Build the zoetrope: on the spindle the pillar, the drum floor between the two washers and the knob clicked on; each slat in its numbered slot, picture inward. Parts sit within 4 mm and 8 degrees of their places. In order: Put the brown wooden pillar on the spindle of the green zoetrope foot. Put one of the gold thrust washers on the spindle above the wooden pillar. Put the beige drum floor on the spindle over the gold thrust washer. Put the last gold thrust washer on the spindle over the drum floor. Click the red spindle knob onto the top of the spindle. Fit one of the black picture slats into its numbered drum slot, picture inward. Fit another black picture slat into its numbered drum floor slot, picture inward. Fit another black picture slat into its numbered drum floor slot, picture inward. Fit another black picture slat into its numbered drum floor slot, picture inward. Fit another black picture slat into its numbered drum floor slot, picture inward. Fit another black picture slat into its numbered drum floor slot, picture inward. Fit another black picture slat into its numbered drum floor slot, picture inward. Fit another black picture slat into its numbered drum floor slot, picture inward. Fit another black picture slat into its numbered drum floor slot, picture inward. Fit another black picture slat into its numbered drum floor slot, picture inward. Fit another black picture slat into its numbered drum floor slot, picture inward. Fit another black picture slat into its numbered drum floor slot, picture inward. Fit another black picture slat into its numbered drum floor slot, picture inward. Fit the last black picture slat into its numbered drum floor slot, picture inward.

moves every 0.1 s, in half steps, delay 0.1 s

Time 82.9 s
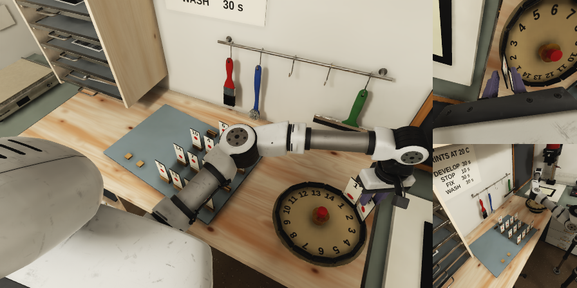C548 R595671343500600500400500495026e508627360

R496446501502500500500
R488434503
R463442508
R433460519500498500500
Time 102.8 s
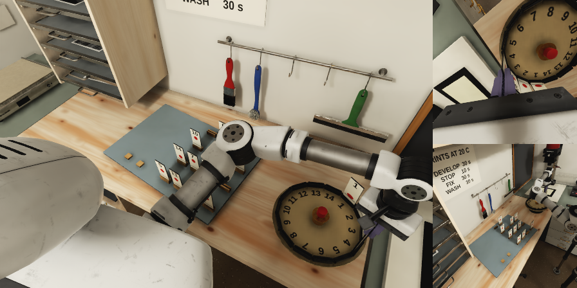C548 R585667319500600500434500575002e506624360

R500512500
R500510500
R500510500
R500508500
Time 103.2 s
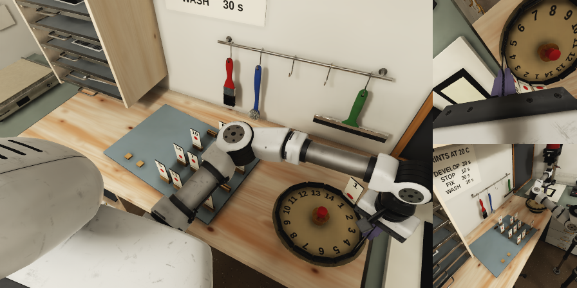C548 R585670319500600500434500575002e506625360

R500506500
R500502500500500500524
hold
R500500500
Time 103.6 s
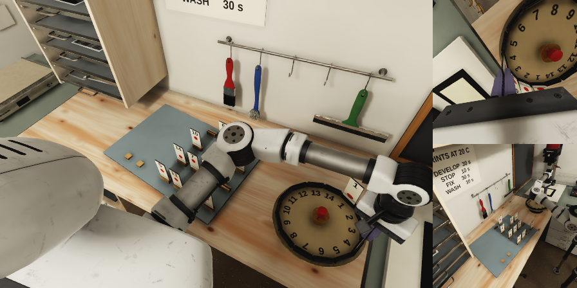C548 R585671319500600500434500575003e506626361

hold
hold
hold
hold
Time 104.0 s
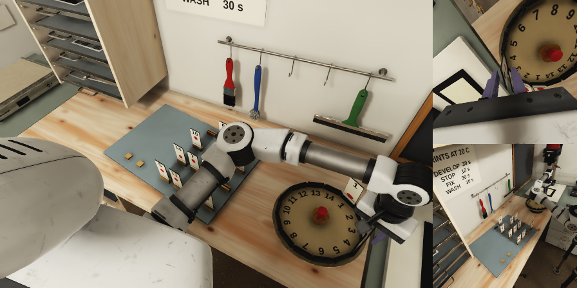C548 R585671319500600500434500575026e506626361

hold
R500486500502500500500
R498468500
R496444501
R487432507
